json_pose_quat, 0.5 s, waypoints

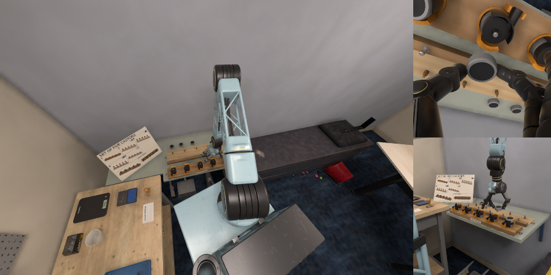R 544 -173 979, 21 2 -98, -10 100 0, 44, tips 0 -35 176, 30 100 174, 0 32 178, -30 98 176. Base. Camera 6 169 2048, 54 -28 -79, -47 -89 0
{"arm": {"position": [0.544, -0.173, 0.979], "rotation": [0.105, -0.048, 0.993, 0.003], "gripper": 0.044, "thumb": [0.000, -0.035, 0.176], "index": [0.030, 0.100, 0.174], "middle": [0.000, 0.032, 0.178], "ring": [-0.030, 0.098, 0.176]}, "base": [0.000, 0.000, 0.000]}

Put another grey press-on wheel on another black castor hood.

{"arm": {"position": [0.539, -0.172, 0.977], "rotation": [0.101, -0.052, 0.993, 0.005], "gripper": 0.029, "thumb": [0.000, -0.026, 0.174], "index": [0.030, 0.095, 0.176], "middle": [0.000, 0.018, 0.174], "ring": [-0.030, 0.097, 0.176]}}
